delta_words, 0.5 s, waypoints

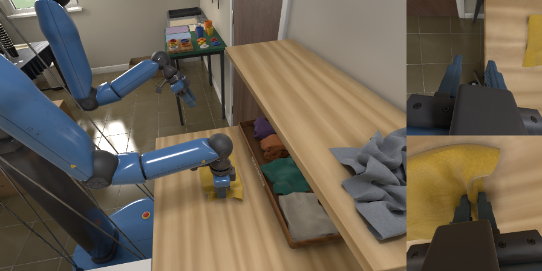R 13 654 461, 0 100 2, 3 2 -100, 15. L -91 528 865, 47 88 -2, -4 0 -100, 38. Base. Camera 668, -5 65 76, 100 8 0

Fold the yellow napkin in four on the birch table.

R left 1 down 4 away 6 tipaway 0 close 13 L right 1 B500500500
